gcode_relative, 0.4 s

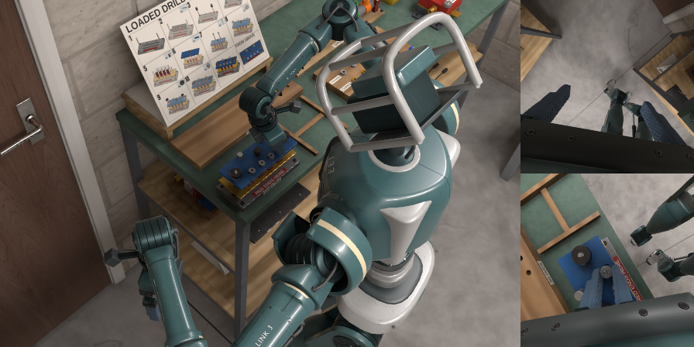R 351 -133 115, -17 -31 -93, -88 47 0, 17. L 303 382 185, 0 0 -100, 39 -92 0, 110. Base. Camera -129 747 1286, 31 -52 -79, -83 -56 4

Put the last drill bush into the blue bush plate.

T1 G91 G1 X0.0 Y0.1 Z-5.1 A0.0 B0.0 C0.0 S9.0
